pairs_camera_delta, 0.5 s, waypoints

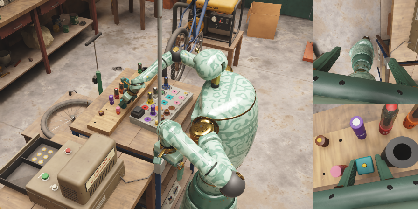R -208 -14 2089, -49 50 71, 43 -57 70, 42. L 45 255 1352, 0 77 64, -72 -44 53, 110. Base. Camera 1390, 0 -77 -64

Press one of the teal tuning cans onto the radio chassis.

R: position x=+0 y=+0 z=+0 grip=-42 | L: position x=+0 y=+0 z=+0
